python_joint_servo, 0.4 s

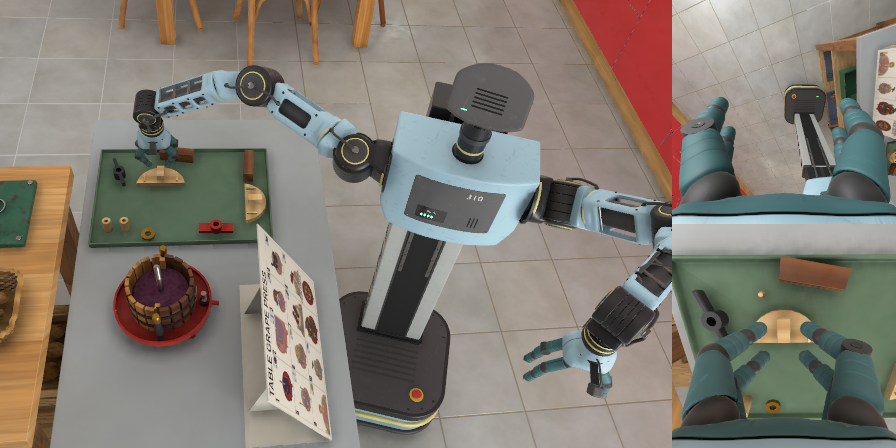R joints 64 122 -117 55 -57 60 -4, -60 -771 99, -17 -5 -98, -31 95 1, 34, tips 19 -25 131, 19 25 131, -19 25 131, -19 -24 131. L joints 140 37 -123 81 127 -98 125, 489 228 413, 0 0 -100, 0 -100 0, 112, tips 19 66 131, 19 -66 131, -19 -66 131, -19 66 131. Torso joints 735. Base. Camera 1073 -200 1453, -61 -3 -79, -19 97 11
right.servo_j([1.115, 2.121, -2.043, 0.963, -0.997, 1.054, -0.076])
right.gripper.move(0.034)
right.move_thumb(0.019, -0.025, 0.131)
right.move_index(0.019, 0.025, 0.131)
right.move_middle(-0.019, 0.025, 0.131)
right.move_ring(-0.019, -0.024, 0.131)
left.servo_j([2.451, 0.647, -2.143, 1.412, 2.224, -1.713, 2.181])
left.gripper.move(0.112)
left.move_thumb(0.019, 0.066, 0.131)
left.move_index(0.019, -0.066, 0.131)
left.move_middle(-0.019, -0.066, 0.131)
left.move_ring(-0.019, 0.066, 0.131)
torso.move(0.735)
base.move(0.000, 0.000, 0.000)

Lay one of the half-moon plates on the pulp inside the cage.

right.servo_j([1.220, 2.068, -2.184, 0.910, -0.969, 0.991, -0.090])
right.move_ring(-0.019, -0.025, 0.131)
left.servo_j([2.451, 0.646, -2.143, 1.411, 2.224, -1.714, 2.181])
